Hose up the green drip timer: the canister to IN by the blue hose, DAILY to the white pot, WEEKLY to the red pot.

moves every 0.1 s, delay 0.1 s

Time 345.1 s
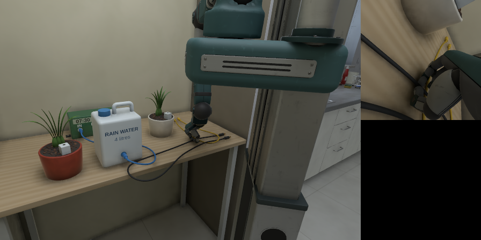C520 R523612488527595515452500588000t519537607i521553608m507544572e524475477

Rt500509495m500500497
Rm500500497
Rm500500497
R500500499m500500497
R500492499499499499500m500500497
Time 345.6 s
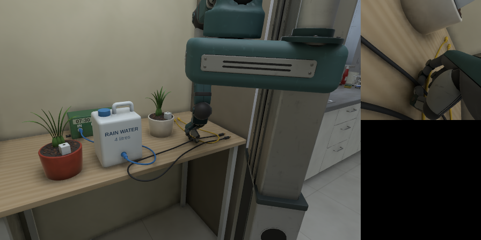C520 R523612488527595515452500588000t519538606i522553608m507544568e524475477

R500481499498498499500m500500497
R499469500497498498500t499506497i498494497m500500497
R498461501495497498500t499504498i498496498m500501498
R496458501494496497500t499505497i499495497
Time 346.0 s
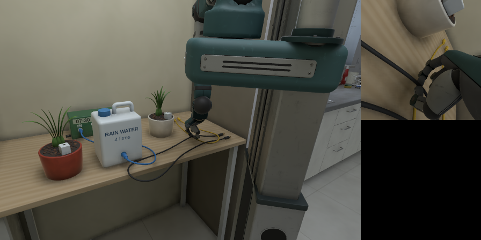C520 R523605488528595513450503587000t519538607i521553608m507544564e524467477

R494458501493495497500t500506497i501494497m500501499
R492458501493495498500t500507496i501493496
R490458501493495498500t500508496
R489458501493495498500t500507496
